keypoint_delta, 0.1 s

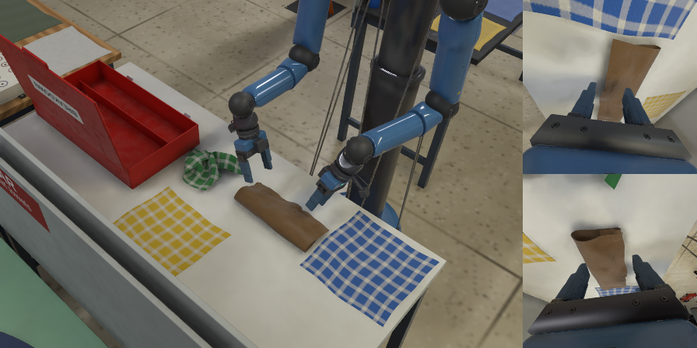R 22 1213 1172, 24 92 -32, 67 8 74, 78. L 195 1234 1070, -45 89 -10, -61 -39 -69, 48. Base. Camera 1305, 2 72 69, 100 -3 0

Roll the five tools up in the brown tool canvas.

R506497505497501503490504496 L497514533498487479487496466 B500500500
